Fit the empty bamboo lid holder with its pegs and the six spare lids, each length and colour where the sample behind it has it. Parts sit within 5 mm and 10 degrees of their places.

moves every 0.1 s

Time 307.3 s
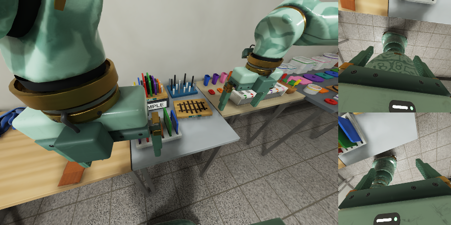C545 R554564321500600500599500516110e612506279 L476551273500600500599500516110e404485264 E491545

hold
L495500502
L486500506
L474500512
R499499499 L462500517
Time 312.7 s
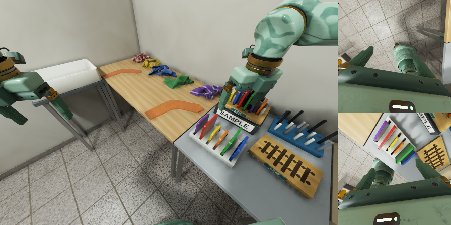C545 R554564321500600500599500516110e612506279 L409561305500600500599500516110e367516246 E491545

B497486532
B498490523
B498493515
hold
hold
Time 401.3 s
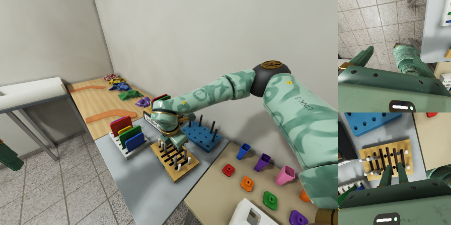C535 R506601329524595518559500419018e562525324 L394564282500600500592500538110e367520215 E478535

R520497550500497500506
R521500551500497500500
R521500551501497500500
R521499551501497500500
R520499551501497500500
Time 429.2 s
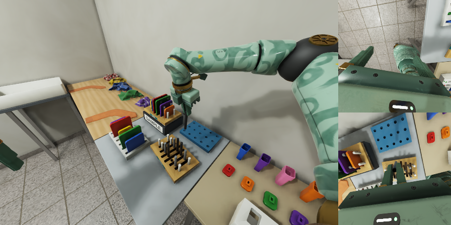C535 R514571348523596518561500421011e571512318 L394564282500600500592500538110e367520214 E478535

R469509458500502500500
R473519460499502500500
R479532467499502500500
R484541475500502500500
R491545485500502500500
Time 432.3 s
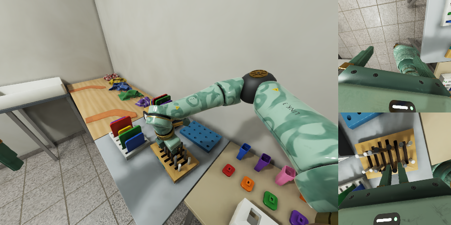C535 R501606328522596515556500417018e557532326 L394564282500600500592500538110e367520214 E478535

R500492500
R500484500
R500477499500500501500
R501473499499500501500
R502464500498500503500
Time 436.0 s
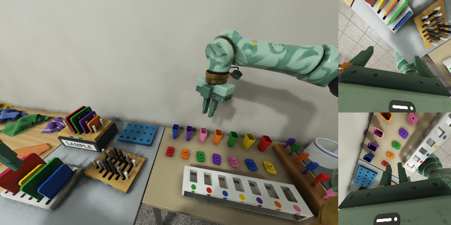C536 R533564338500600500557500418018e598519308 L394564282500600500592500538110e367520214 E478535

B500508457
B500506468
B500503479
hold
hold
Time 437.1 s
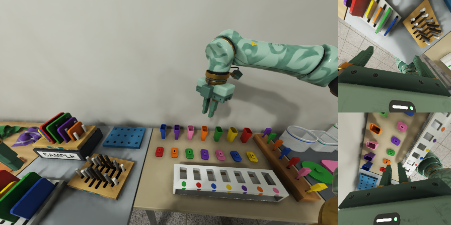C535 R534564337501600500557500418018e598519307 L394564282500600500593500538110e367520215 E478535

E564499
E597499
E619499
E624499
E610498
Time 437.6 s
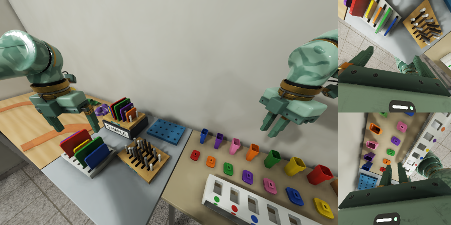C535 R579564308501600500513500401018e623519252 L430564323500600500600500491110e375520275 E505535

E581499
hold
hold
hold
hold
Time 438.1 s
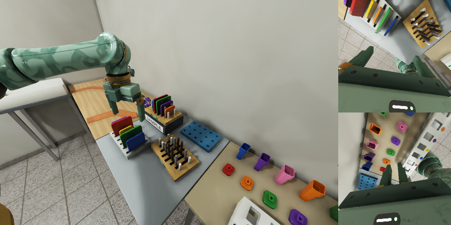C535 R598564282501600500485500401018e625519215 L459564337500600500593500464110e393520307 E521535

hold
hold
hold
L495500506500501500500
L490500514501503499500
L483500524502506499500
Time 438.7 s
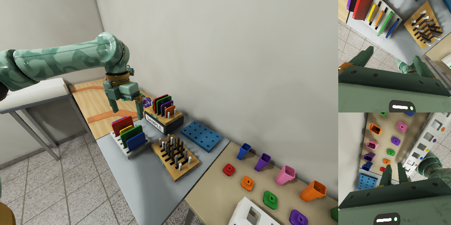C535 R598564281501600500484500401018e624519215 L456564341501600501592500461110e392521307 E521535

L477501532502508499500
L473505537502509498500
L472510539503510498460
L472517539504511498460
L474524536504512498460
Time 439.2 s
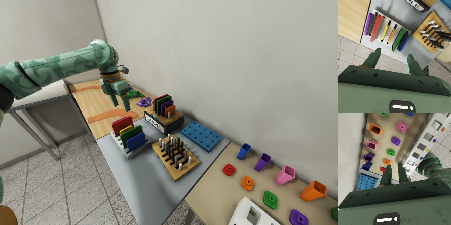C535 R598564281501600500484500401018e625519215 L443570361505600505583499445063e390528307 E521535

L478532530504513498460
L483538525504513498460
L488541517504512498486
L493540510504510498500
L497531504503507498500
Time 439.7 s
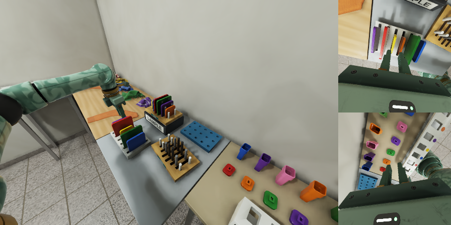C535 R598564281501600500484500401018e625519215 L436590372510599509570500428021e388538307 E521535

L499521501502505499500
L500510500
hold
hold
hold
L500507500
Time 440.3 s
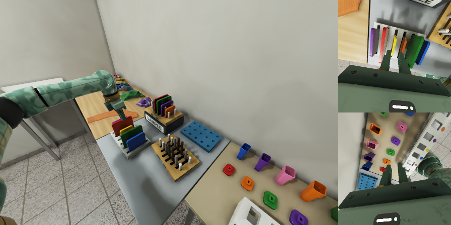C535 R598564281501600500484500401018e625519215 L436594372511599510568500426021e387541307 E521535

L501516500
L501526501
L501532501
L501531500
L500526499
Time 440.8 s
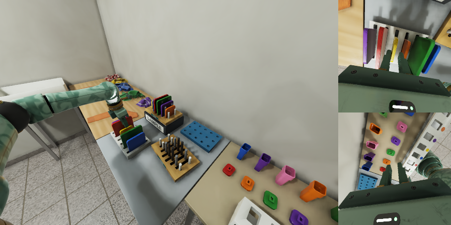C535 R598564281501600500485500401018e625519215 L437607372511599510568500426021e388545308 E521535

L500521499
L500516500e501502500
L500508500
hold
hold
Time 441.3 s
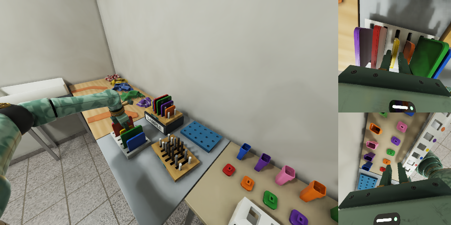C535 R598564281501600500484500401018e625519215 L437615372511599510567500426021e389547308 E521535

L500500500500499500479
hold
hold
L500499499
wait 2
L499491500
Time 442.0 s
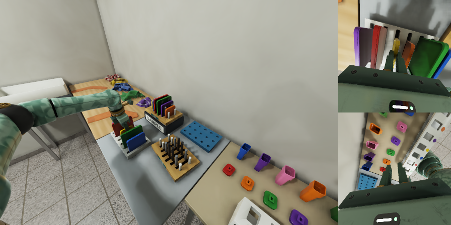C535 R598564281501600500484500401018e625519215 L437615372511599510568500427008e389547308 E521535

L499483500
L500477499
L501473499500501500500
L504464499500502500500
L508457498500502500500
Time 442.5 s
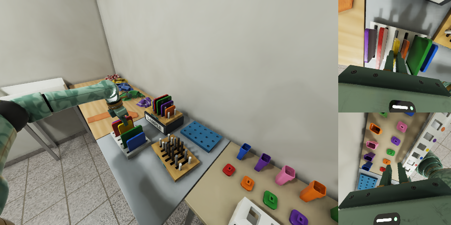C535 R598564281501600500484500401018e625519215 L437602372511599510567500426008e388543307 E521535

L517454495500503500500
L526455493500504500500
L536463491499504500500
L544473489499503500500e522481514
L549483487500503501500e525483515
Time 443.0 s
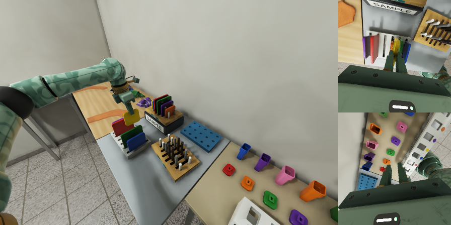C535 R598564282501600500484500401018e625519215 L452581368511599509563500422008e394535312 E521535

L551490486500503500500e526490515
L553497485e529496516
L553501486500502500500e530495514
L552507486500503500500
L549513487500503500500
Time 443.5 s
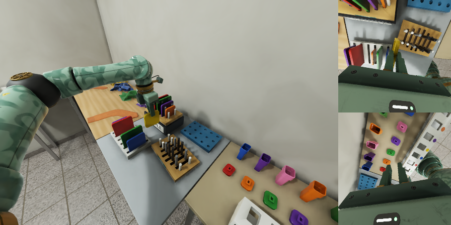C535 R598564281501600500485500401018e625519215 L480580360510599508559501419008e410531320 E521535

L542522488500503500500
L532529491500503499500
L519527494500502499500
L507520498
L501510499500501500500
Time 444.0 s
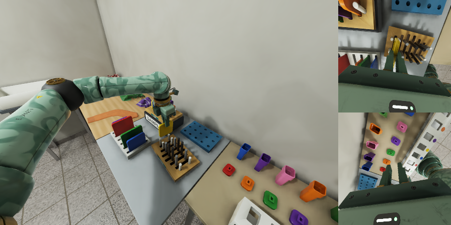C535 R598564281501600500485500401018e624519215 L495592356511599507556500417008e421536324 E521535

L500503499
hold
hold
L500506499500500499500
L500513498499499499500
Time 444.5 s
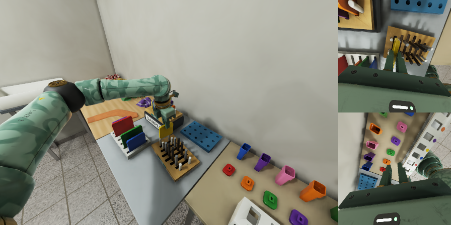C535 R598564281501600500484500401018e624519215 L495595356511599507555500417008e421537324 E521535

L499523499
L499528499
L499526499
L500519499
L500510500
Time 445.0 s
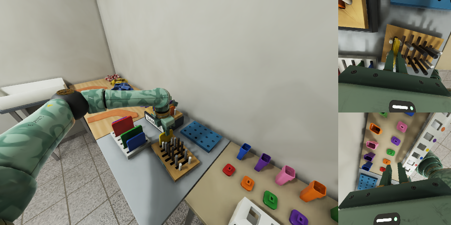C535 R598564281501600500484500401018e625519215 L495608356512599506556499417008e421544324 E521535

hold
hold
hold
L500503499
L499508499500500499500
L499510499
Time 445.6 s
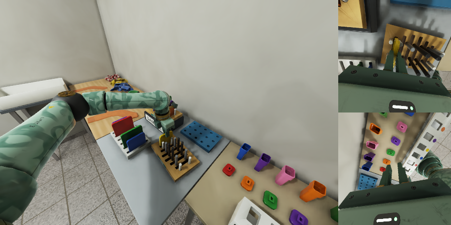C535 R598564281501600500484500401018e624519215 L495610356512599506556498417008e421546324 E521535

L499510500
L500509500
L500508500
L500505499
hold
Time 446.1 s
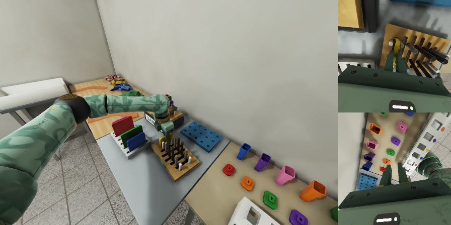C535 R598564282501600500484500401018e625519215 L495614356513599507556498417008e421548324 E521535

hold
L500500499
L500499500500500500510
L500499500500500500508
hold
hold
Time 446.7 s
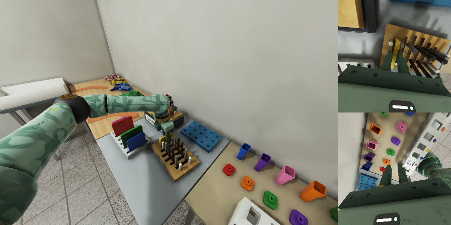C535 R598564281501600500484500401018e625519215 L495614356513599507556498417016e421548324 E521535

hold
hold
L499492499
L499484499
L499477500500499500500
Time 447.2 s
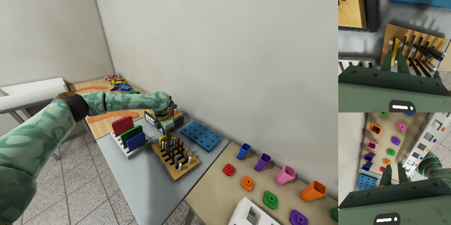C535 R598564281501600500484500401018e625519215 L495609356513599507556498417016e420546324 E521535

L496473501
L485469502500497500500
L472468504501496500500
L460474506501496500500
L453483507500496501505
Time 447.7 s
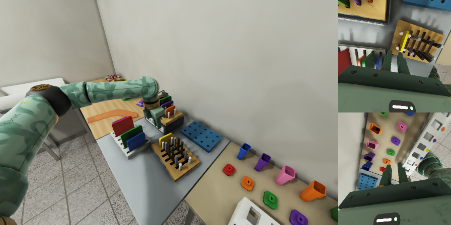C535 R598564281501600500484500401018e625519215 L484596358513599509560499420016e411539321 E521535

L450491508500497501500e465495484
L449496508500497500500e465499482
L448499508500497500500e467502481
L449501507
L453503507500498501500
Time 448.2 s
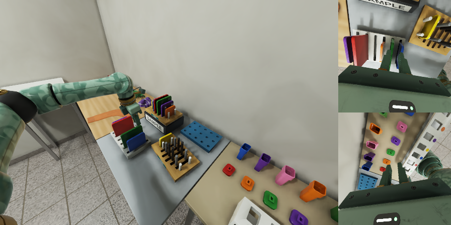C535 R598564281501600500484500401018e625519215 L455594363512599509564499423021e393539312 E521535

L458505506500497501500
L469507505500496500500
L480508503500497500500
L491505501
L498502500
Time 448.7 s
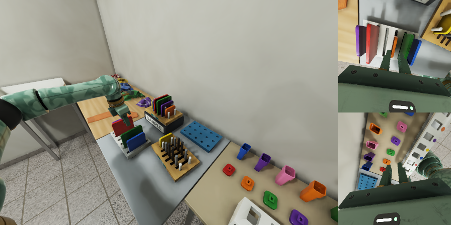C535 R598564281501600500484500401018e625519215 L443597365511599510568500426021e386541306 E521535

hold
hold
L500506499
L501514499
L501523499
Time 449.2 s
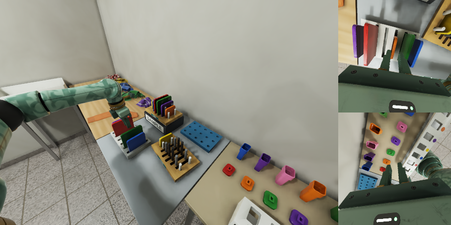C535 R598564281501600500484500401018e625519215 L443601365511599510568500426021e386542306 E521535

L501527500
L500526500
L499522500
L499518499
L500513499
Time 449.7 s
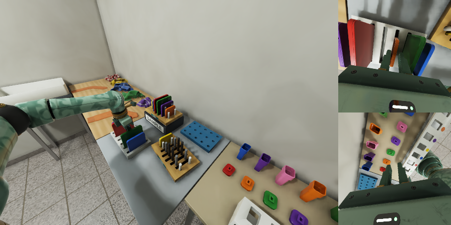C535 R598564281501600500485500401018e625519215 L443614365511599510568500426021e387546307 E521535

L500507500
hold
hold
L500499499500499500479
hold
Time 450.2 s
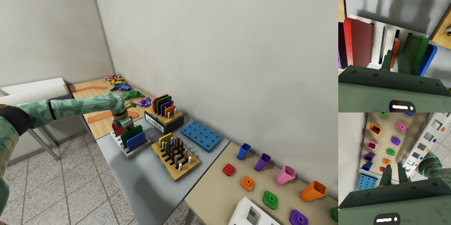C535 R598564281501600500484500401018e625519215 L443615365511599510568500427008e387547307 E521535

hold
hold
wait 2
L500491499
L500482500
L500475500500501500500
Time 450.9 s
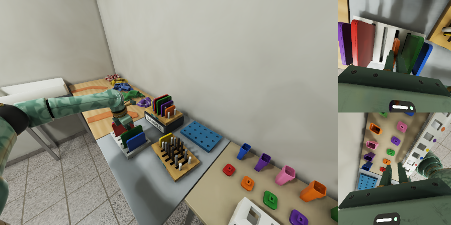C535 R598564281501600500484500401018e625519215 L443611365511599510568500427008e387546307 E521535

L500471499
L500461500500501500500e498485498
L501452500500502500500e500482500
L505447498500503500500e502481501
L511450494
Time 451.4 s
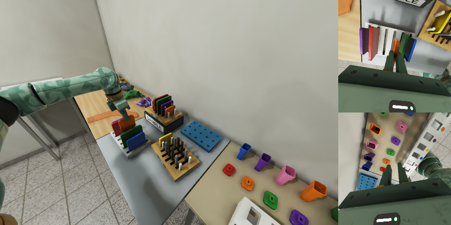C535 R598564281501600500484500401018e625519215 L444589365512599510566500425008e387538306 E521535

L525463487500502500500
L538479479500503500500
L547491475500503500500
L550497473500502500500
L550500472500502500500
